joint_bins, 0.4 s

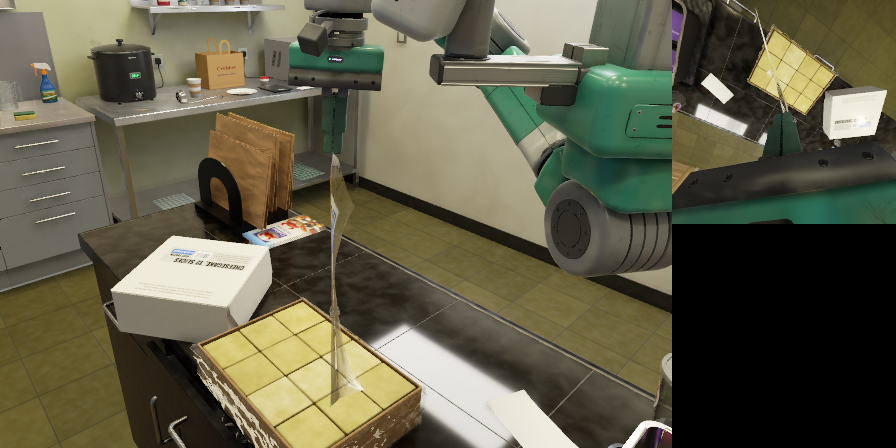R joints 77 115 -56 112 -54 107 -38, 340 -77 459, 3 0 -100, 100 -7 3, 1. Torso joints 224. Base. Camera 323 549 641, 2 -90 -43, -100 -3 1

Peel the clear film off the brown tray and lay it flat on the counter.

128 128 128 128 128 128 128 0 128 128 128 128
